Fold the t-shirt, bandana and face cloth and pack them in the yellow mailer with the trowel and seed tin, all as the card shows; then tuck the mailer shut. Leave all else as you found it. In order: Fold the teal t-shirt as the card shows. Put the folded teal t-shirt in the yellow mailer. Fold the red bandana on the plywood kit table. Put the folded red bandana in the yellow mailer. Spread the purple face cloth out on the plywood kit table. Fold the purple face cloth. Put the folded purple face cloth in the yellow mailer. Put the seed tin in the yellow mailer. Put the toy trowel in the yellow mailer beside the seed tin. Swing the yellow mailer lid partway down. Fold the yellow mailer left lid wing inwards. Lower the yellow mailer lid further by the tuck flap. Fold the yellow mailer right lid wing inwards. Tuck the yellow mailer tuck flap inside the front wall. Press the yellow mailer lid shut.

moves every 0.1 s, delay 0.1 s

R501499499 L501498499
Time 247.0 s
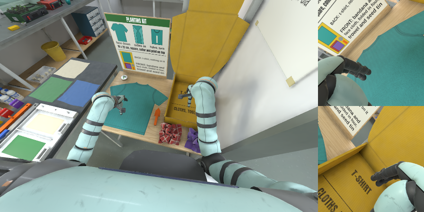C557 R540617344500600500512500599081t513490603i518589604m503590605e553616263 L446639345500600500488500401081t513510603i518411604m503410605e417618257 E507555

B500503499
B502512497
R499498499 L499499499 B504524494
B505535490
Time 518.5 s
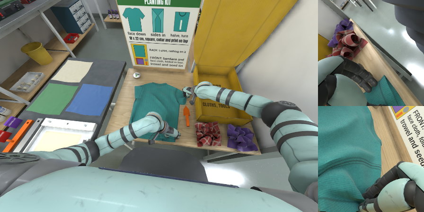C559 R545654365507599508442497581000t510532606i516545606m503545606e597578291 L516654294502600500400502508031t513482604i518439605m504439605e427617269 E507555

Lt501502500
hold
hold
hold
hold
L500499500500500500500
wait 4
Lt500501500
hold
hold
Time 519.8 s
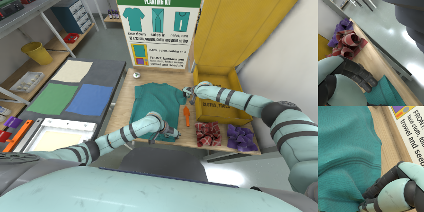C559 R545654364507599508442497581000t510532606i516545606m503545606e597578291 L516654294502600500400502508031t513483605i518439605m504439605e427617269 E507555

Lt500504500i500497500m500497500
Lt500505500
hold
hold
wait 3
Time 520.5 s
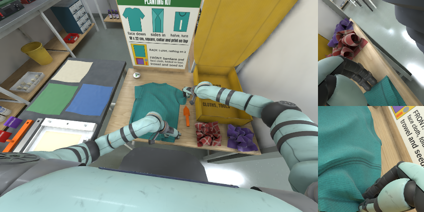C559 R545654364507599508442497581000t510532606i516545606m503545606e597578291 L516654294502600500400502508038t513487604i518436605m504436605e427617269 E507555

hold
Lt500495500i500504500m500505500
hold
L500501499t500495500i500504500m500505500
Lt500495500i500504500m500505500
Li500504500m500505500
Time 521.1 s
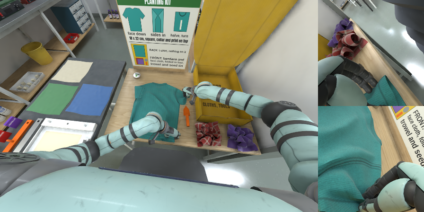C559 R545654364507599508442497581000t510532606i516545606m503545606e597578291 L516654294502600500400502508031t513484604i518440605m504441605e427617269 E507555

L500501500500500499500t500495500i500504500m500505500
Lt500495500i500504500m500505500
Lt500495500i500504500m500505500
Lt500495500i500504500m500505500
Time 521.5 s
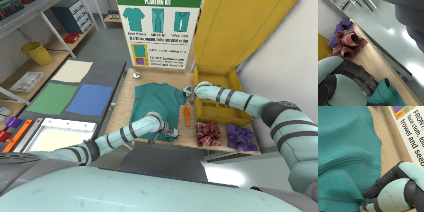C559 R545654365507599508442497581000t510532606i516545606m503545606e597578291 L516654295502600500400502508021t513480605i518445605m504447605e427617269 E507555

Lt500494500i500504500m500505500
Lt500494500i500504500m500505500
Lt500494500i500504500m500505500
Lt500494500i500504501m500505500
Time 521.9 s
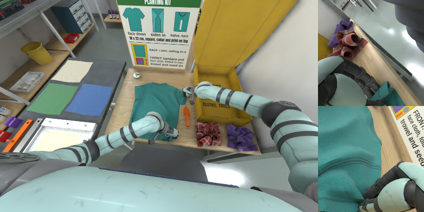C559 R545654365507599508442497581000t510532606i516545606m503545606e597578291 L516654295502600500400502508011t513475605i518450605m504453606e427617269 E507555

Lt500493499i500504500m500506499
Lt500493500i500506500m500506500
Lt500493499i500507499m500506499
Lt500498499i500507498
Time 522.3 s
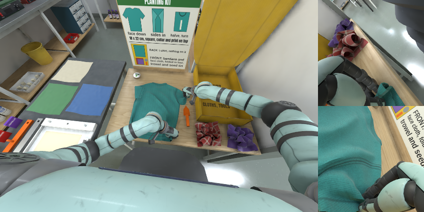C559 R545654365507599508442497581000t510532606i516545606m503545606e597578291 L517654295502600500400502508003t512472606i518454606m504458606e427617269 E507555

Lt501494499i500504499m500503499
Lt501488497i499506498m500504498
L499501500t502482494i499510496m501506496
Lt502479493i498512495m501507496
hold
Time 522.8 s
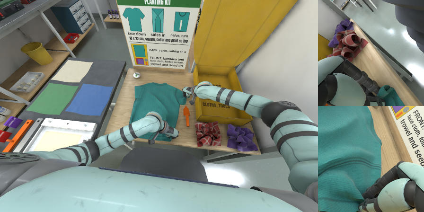C559 R545654365507599508442497581000t510532606i516545606m503545606e597578291 L517654295502600500400502508002t512472606i518457606m503459607e427617269 E507555

Lm500508496
hold
hold
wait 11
R500495500501499500500 L499499500
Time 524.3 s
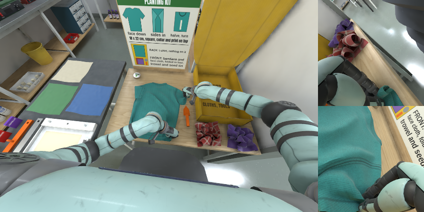C559 R545654365507599508442497581000t510532606i516545606m503545606e597578291 L517654295502600500400502508001t511471605i516457606m503458607e427617269 E507555

R500490500501498500500 L499498500
R499486500502497500500 L500496499
R496484499502496500500 L499494499
R494482498502496500500 L498493499
